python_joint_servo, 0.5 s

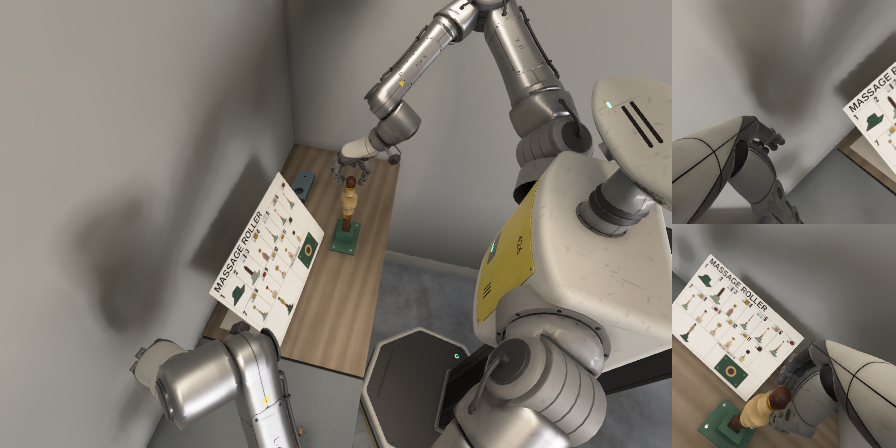R joints 108 74 -116 128 -124 44 -102, 511 -218 292, -1 -2 -100, 97 26 -2, 37, tips 14 24 134, 25 77 135, 7 77 135, -11 43 71. L joints 23 53 -2 126 48 -98 36, 582 398 341, 0 0 -100, -100 0 0, 104, tips 9 10 133, 25 -112 135, 7 -113 135, -11 -113 131. Torso joints 840. Base. Camera 302 432 982, 21 -56 -80, -91 -40 4
right.servo_j([1.884, 1.294, -2.030, 2.232, -2.166, 0.764, -1.785])
right.gripper.move(0.037)
right.move_thumb(0.014, 0.024, 0.134)
right.move_index(0.025, 0.077, 0.135)
right.move_middle(0.007, 0.077, 0.135)
right.move_ring(-0.011, 0.043, 0.071)
left.servo_j([0.401, 0.930, -0.040, 2.204, 0.832, -1.705, 0.622])
left.gripper.move(0.104)
left.move_thumb(0.009, 0.010, 0.133)
left.move_index(0.025, -0.112, 0.135)
left.move_middle(0.007, -0.113, 0.135)
left.move_ring(-0.011, -0.113, 0.131)
torso.move(0.840)
base.move(0.000, 0.000, 0.000)

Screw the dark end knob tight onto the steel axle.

right.servo_j([1.934, 1.350, -2.188, 2.122, -1.878, 0.400, -2.425])
right.move_middle(0.007, 0.078, 0.135)
left.servo_j([0.402, 0.931, -0.040, 2.205, 0.833, -1.706, 0.622])
